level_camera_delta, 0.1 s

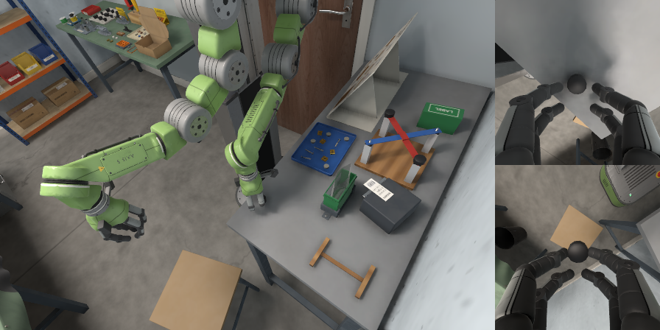R -437 617 293, 0 100 1, 97 0 25, 26, tips 18 -20 147, 18 22 147, -18 13 144, -18 -13 144. L -112 789 462, 0 100 1, 13 1 -99, 42, tips 18 29 147, 18 -29 147, -18 -29 146, -18 29 146. Base. Camera 817, -14 78 61, 98 18 0

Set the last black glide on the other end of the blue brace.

R500500500500500500485t500508497i499487496m500498500r500502500 L500511500500500500499t500501500i500500500m500501500r500500500
